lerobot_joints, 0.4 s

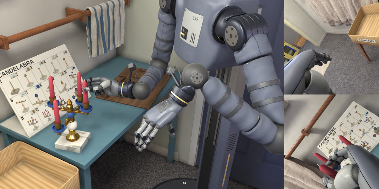R joints 2 12 -49 107 104 89 -8, 488 -143 294, 100 1 -4, 0 -100 -6, 25, tips 18 27 124, 24 67 126, 6 67 126, -10 42 57, -22 41 51. L joints -5 41 3 144 32 -94 30, 386 279 313, 0 0 -100, -100 0 0, 96, tips 15 12 123, 21 -105 124, 4 -107 125, -13 -107 122, -28 -104 102. Torso joints 848. Base. Camera 735 935 882, -36 -79 -49, -91 40 3
{"right_j1.pos": 2.3, "right_j2.pos": 11.9, "right_j3.pos": -49.3, "right_j4.pos": 107.0, "right_j5.pos": 103.8, "right_j6.pos": 88.5, "right_j7.pos": -8.3, "right_grip.pos": 27, "right_thumb_x.pos": 18.1, "right_thumb_y.pos": 26.5, "right_thumb_z.pos": 123.7, "right_index_x.pos": 24.4, "right_index_y.pos": 67.0, "right_index_z.pos": 125.6, "right_middle_x.pos": 5.5, "right_middle_y.pos": 67.0, "right_middle_z.pos": 125.6, "right_ring_x.pos": -10.3, "right_ring_y.pos": 41.8, "right_ring_z.pos": 56.8, "right_little_x.pos": -22.0, "right_little_y.pos": 41.2, "right_little_z.pos": 51.3, "left_j1.pos": -4.9, "left_j2.pos": 40.8, "left_j3.pos": 3.0, "left_j4.pos": 143.9, "left_j5.pos": 31.6, "left_j6.pos": -94.5, "left_j7.pos": 30.2, "left_grip.pos": 100, "left_thumb_x.pos": 15.0, "left_thumb_y.pos": 12.3, "left_thumb_z.pos": 123.0, "left_index_x.pos": 21.1, "left_index_y.pos": -104.9, "left_index_z.pos": 124.5, "left_middle_x.pos": 4.2, "left_middle_y.pos": -106.6, "left_middle_z.pos": 125.4, "left_ring_x.pos": -12.6, "left_ring_y.pos": -106.9, "left_ring_z.pos": 121.5, "left_little_x.pos": -28.2, "left_little_y.pos": -104.4, "left_little_z.pos": 102.2, "t1.pos": 847.8, "forward.pos": 0.0, "left.pos": 0.0, "turn_left.pos": 0.0}

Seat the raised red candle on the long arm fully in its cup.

{"right_j1.pos": -0.5, "right_j2.pos": 12.8, "right_j3.pos": -50.3, "right_j4.pos": 110.9, "right_j5.pos": 101.9, "right_j6.pos": 89.8, "right_j7.pos": -9.4, "right_grip.pos": 38, "right_thumb_x.pos": 16.0, "right_thumb_y.pos": 21.1, "right_thumb_z.pos": 124.2, "right_index_x.pos": 23.4, "right_index_y.pos": 72.3, "right_index_z.pos": 125.5, "right_middle_x.pos": 5.9, "right_middle_y.pos": 73.4, "right_middle_z.pos": 125.5, "right_ring_x.pos": -10.3, "right_ring_y.pos": 40.2, "right_ring_z.pos": 61.9, "right_little_x.pos": -21.6, "right_little_y.pos": 38.7, "right_little_z.pos": 58.5, "left_j1.pos": -5.1, "left_j2.pos": 40.8, "left_j3.pos": 3.1, "left_j4.pos": 144.0, "left_j5.pos": 31.5, "left_j6.pos": -94.4, "left_j7.pos": 30.2, "left_grip.pos": 100, "left_thumb_x.pos": 15.0, "left_thumb_y.pos": 12.0, "left_thumb_z.pos": 123.1, "left_index_x.pos": 21.0, "left_index_y.pos": -105.0, "left_index_z.pos": 124.2, "left_middle_x.pos": 4.5, "left_middle_y.pos": -105.8, "left_middle_z.pos": 124.6, "left_ring_x.pos": -12.6, "left_ring_y.pos": -106.9, "left_ring_z.pos": 121.5, "left_little_x.pos": -28.2, "left_little_y.pos": -104.4, "left_little_z.pos": 102.2, "t1.pos": 848.0, "forward.pos": 0.0, "left.pos": 0.0, "turn_left.pos": 0.0}
